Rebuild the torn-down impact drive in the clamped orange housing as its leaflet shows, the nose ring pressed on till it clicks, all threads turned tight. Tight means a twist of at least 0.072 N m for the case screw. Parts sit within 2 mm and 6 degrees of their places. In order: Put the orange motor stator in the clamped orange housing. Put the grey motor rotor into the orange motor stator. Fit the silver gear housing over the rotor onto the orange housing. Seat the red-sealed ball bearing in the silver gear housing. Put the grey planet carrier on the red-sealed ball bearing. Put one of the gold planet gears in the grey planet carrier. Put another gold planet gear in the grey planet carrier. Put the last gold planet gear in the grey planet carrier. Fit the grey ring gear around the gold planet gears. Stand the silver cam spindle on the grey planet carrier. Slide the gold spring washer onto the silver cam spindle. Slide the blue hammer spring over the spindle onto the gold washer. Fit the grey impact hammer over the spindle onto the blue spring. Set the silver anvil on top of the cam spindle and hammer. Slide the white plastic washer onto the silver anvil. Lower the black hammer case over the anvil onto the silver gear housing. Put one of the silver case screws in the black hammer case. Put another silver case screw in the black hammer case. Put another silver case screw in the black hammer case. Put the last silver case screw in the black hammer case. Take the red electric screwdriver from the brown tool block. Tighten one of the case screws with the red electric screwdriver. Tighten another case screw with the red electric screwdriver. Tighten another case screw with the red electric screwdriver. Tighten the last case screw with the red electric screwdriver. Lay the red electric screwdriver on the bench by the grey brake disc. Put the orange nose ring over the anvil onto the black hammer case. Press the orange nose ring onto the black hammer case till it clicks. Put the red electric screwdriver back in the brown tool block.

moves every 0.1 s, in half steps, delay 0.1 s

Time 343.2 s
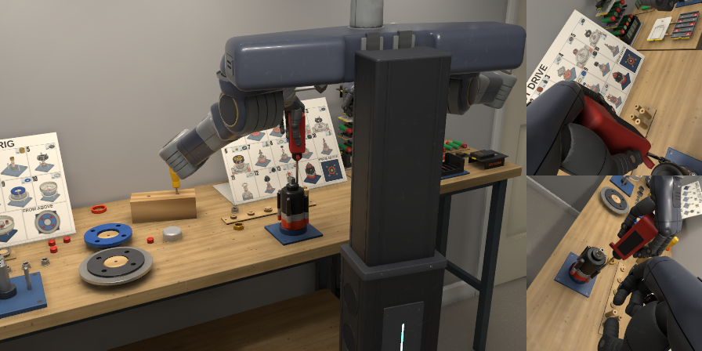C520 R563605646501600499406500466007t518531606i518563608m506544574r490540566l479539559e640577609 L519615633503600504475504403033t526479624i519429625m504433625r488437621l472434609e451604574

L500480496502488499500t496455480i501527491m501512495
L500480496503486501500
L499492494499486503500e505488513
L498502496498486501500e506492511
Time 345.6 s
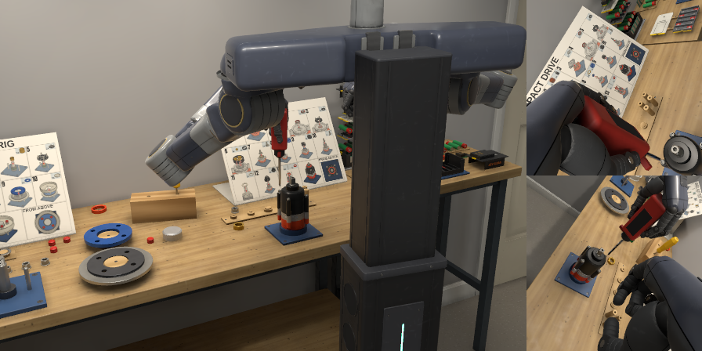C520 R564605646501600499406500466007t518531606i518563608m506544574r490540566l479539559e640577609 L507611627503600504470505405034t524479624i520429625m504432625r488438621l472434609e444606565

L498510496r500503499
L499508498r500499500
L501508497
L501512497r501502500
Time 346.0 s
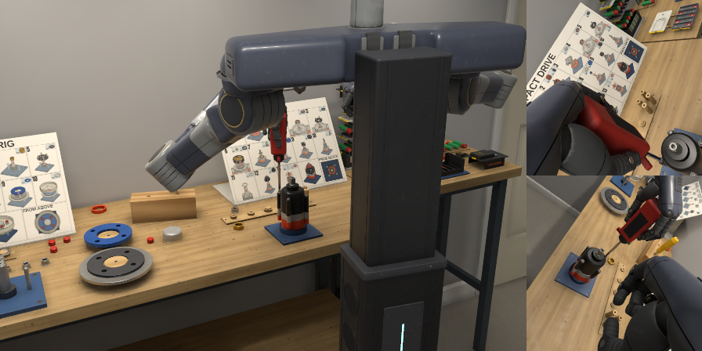C520 R564605645501600499406500466007t518531606i518563608m506544574r490540566l479539559e640577609 L507614627504600504470505405033t524479624i520429625m504432625r487438621l472434609e444608563

L499516498r501504499
L499516498497500499500
Lr500501500
hold
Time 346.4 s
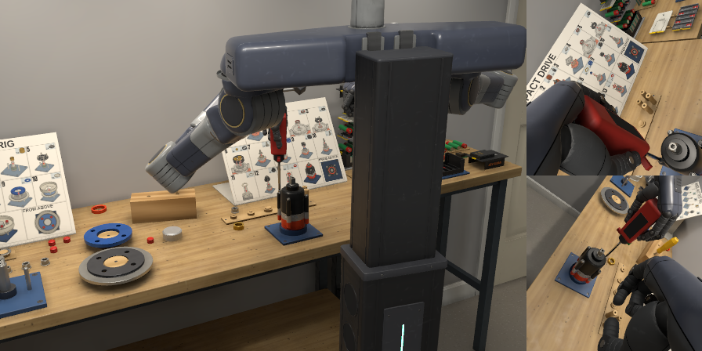C520 R564605645501600499406500466007t518531606i518563608m506544574r490540566l479539559e639577609 L507614627504600504471505405033t524479624i520429625m504432625r488438621l472434609e444609563

hold
L501516497
hold
hold
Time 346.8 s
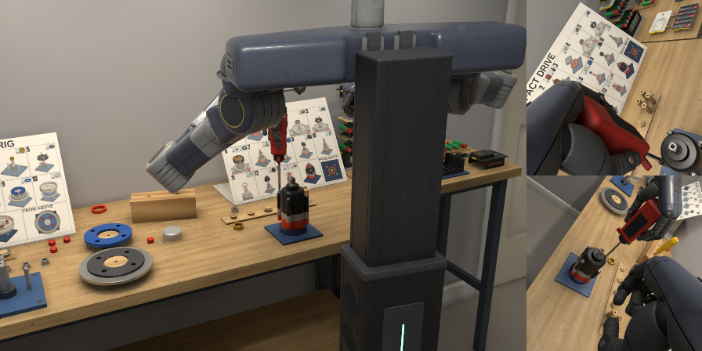C520 R564605645501600499406500466007t518531606i518563608m506544574r490540566l479539559e639577609 L507614627504600504471505405033t524479624i520429625m504432625r488438621l472434609e444609563

hold
L499514498
hold
hold
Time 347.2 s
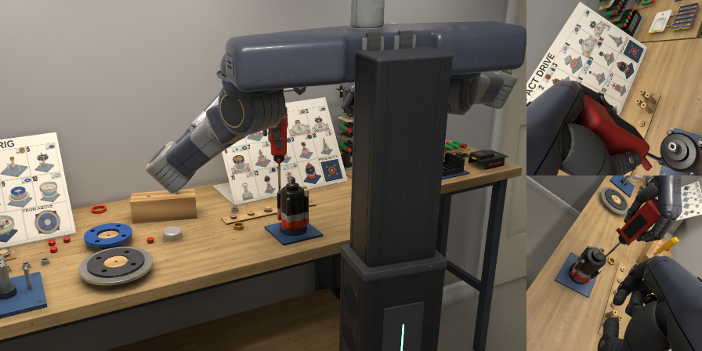C520 R564605645501600499406500466007t518531606i518563608m506544574r490540566l479539559e639577609 L507614627504600504470505405033t524479624i520429625m504432625r488438621l472434609e445609563

hold
L501516497
hold
hold
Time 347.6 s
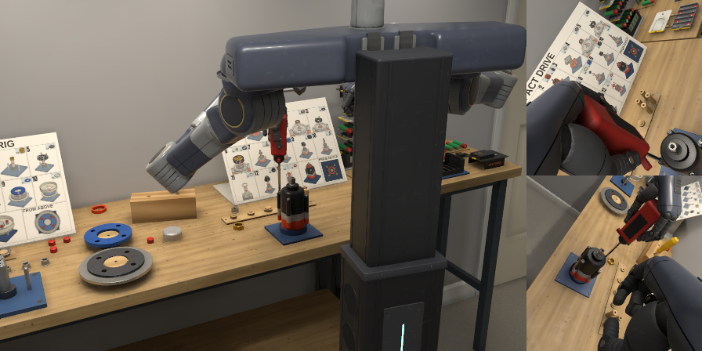C520 R564605645501600499406500466007t518531606i518563608m506544574r490540566l479539559e639577609 L507614627504600504471505405033t524479624i520429625m504432625r488438621l472434609e445609563

hold
hold
hold
hold
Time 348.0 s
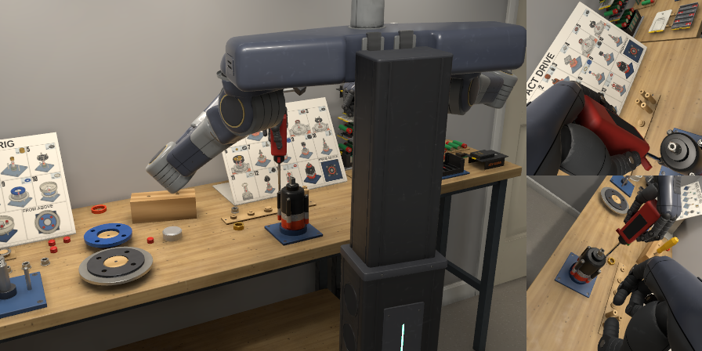C520 R564605645501600499406500466007t518531606i518563608m506544574r490540566l479539559e639577609 L507615627504600503471504405033t524479624i520429625m504432625r488438621l472434609e445609563

hold
L498514496
hold
hold
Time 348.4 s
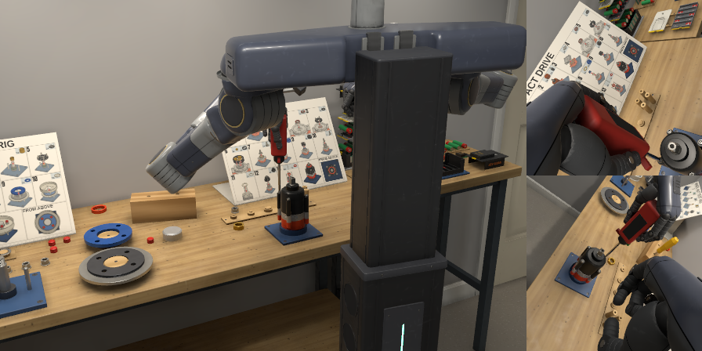C520 R564605645501600499406500466007t518531606i518563608m506544574r490540566l479539559e639577609 L507615627504600503471504405033t524479624i520429625m504432625r488438621l472434609e445609562

hold
hold
hold
L501512497
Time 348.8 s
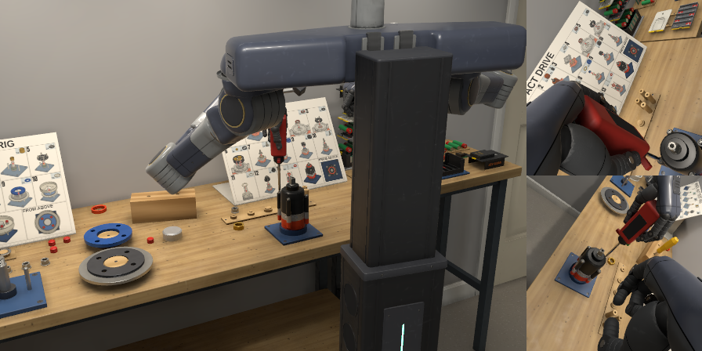C520 R564605645501600499406500466007t518531606i518563608m506544574r490540566l479539559e639577609 L507615627504600503471504405033t524479624i520429625m504432625r488438621l472434609e445609562

hold
Lt497455480r500500499
hold
hold
